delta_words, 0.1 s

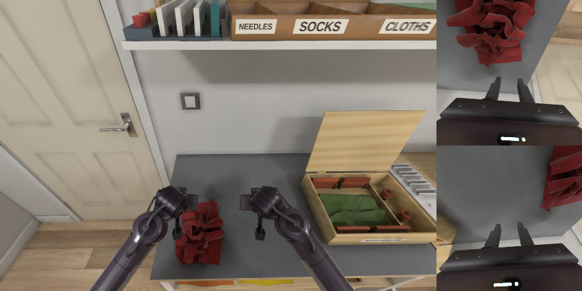R 125 608 356, 0 87 50, -100 0 0, 36. L -120 608 358, 0 86 50, -100 0 1, 35. Base. Head 0 42. Camera 1548, 0 67 74, 100 0 0

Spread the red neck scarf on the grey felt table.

R right 0 tipaway 0 L tipaway 0 B500534500
